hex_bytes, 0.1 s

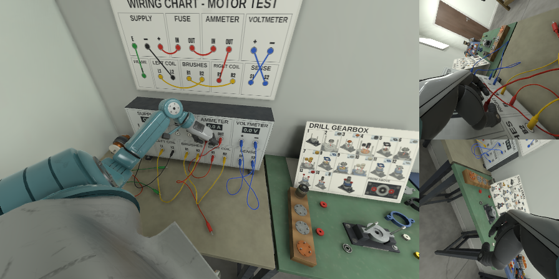R 501 470 -115, 39 92 3, -6 0 100, 11, tips 18 28 106, 17 66 108, 6 43 74. L -14 452 507, 13 92 37, -95 0 32, 12, tips 18 -28 106, 17 -66 108, 7 -44 75. Base. Head 46 40. Camera 632, 0 65 76, 100 0 0

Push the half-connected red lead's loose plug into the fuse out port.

800800800800800800E1C80080080080080080080080080080E7FE7E0800800800DFF800800800800800800800800800800800800800800
